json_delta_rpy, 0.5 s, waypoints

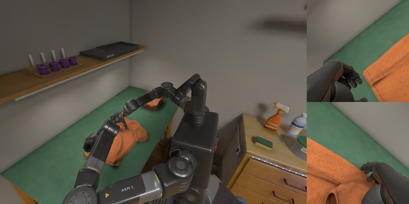R 573 -124 17, -2 0 -100, 100 -1 -2, 96, tips 16 -15 122, 21 117 119, 5 117 120, -13 101 122, -28 98 105. L 500 175 104, 0 0 -100, -100 -5 0, 30, tips 15 -24 124, 21 -69 125, 4 -69 126, -13 -70 122, -28 -71 109. Base. Camera 39 596 776, 31 -79 -52, -91 -41 8

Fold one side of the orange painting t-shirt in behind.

{"right": {"position": {"x": -12.0, "y": -0.4, "z": 0.4}, "rotation": {"roll": 0.0, "pitch": 0.1, "yaw": 0.0}, "thumb": {"thumb_x": -1.0, "thumb_y": 2.0, "thumb_z": 1.0}, "index": {"index_x": 0.0, "index_y": -10.9, "index_z": 5.6}, "middle": {"middle_x": -0.6, "middle_y": -12.8, "middle_z": 6.2}, "ring": {"ring_x": 0.1, "ring_y": 4.6, "ring_z": -0.2}, "little": {"little_x": -1.0, "little_y": 6.0, "little_z": -3.0}}, "left": {"position": {"x": -0.2, "y": 0.0, "z": 0.2}, "thumb": {"thumb_x": 0.0, "thumb_y": 0.7, "thumb_z": 0.1}, "index": {"index_x": 0.0, "index_y": -0.3, "index_z": 0.2}, "middle": {"middle_x": -0.1, "middle_y": 0.1, "middle_z": -0.2}, "ring": {"ring_x": 0.0, "ring_y": -0.1, "ring_z": 0.0}, "little": {"little_x": -0.6, "little_y": -0.4, "little_z": 0.1}}}
